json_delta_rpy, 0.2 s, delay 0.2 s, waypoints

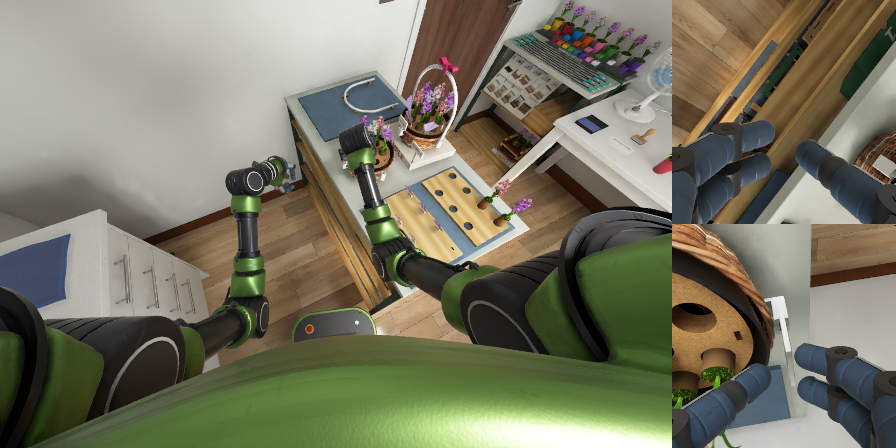R 706 -135 158, 49 24 -84, -31 95 9, 15, tips 0 -17 145, 12 15 147, -12 15 146. L 612 91 152, 33 -24 -91, 74 -53 41, 13, tips 0 16 145, 12 -14 146, -12 -15 146. Base. Camera 97 -8 804, 44 -6 -89, -13 -99 0

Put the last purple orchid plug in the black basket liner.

{"right": {"position": {"x": -8.4, "y": -7.2, "z": 8.9}, "rotation": {"roll": -0.2, "pitch": 0.3, "yaw": -0.7}, "grip": 0.11, "thumb": {"thumb_x": 0.0, "thumb_y": 0.3, "thumb_z": 0.0}, "index": {"index_x": 0.0, "index_y": 0.1, "index_z": 0.1}, "middle": {"middle_x": 0.0, "middle_y": -0.4, "middle_z": 0.0}}, "left": {"position": {"x": 0.1, "y": 0.2, "z": -0.1}, "rotation": {"roll": 0.1, "pitch": -0.5, "yaw": 0.0}, "thumb": {"thumb_x": 0.0, "thumb_y": 0.6, "thumb_z": 0.0}, "index": {"index_x": 0.0, "index_y": -0.3, "index_z": 0.1}, "middle": {"middle_x": 0.0, "middle_y": -0.3, "middle_z": 0.1}}, "base": {"forward": -0.3, "left": -0.4, "turn_left": 0.0}}
